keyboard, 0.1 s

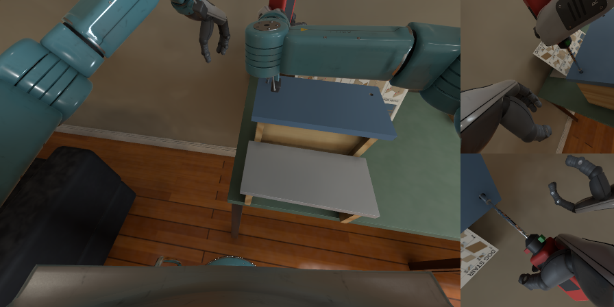R 150 186 511, 80 5 60, -60 3 80, 1, tips 25 22 126, 20 41 105, 5 34 94. L -42 275 522, 0 100 0, -62 0 -79, 40, tips 15 -19 124, 21 -74 125, 4 -75 125. Base. Camera 1372, 0 83 56, 100 0 0

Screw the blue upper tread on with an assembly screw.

R> f1 x1
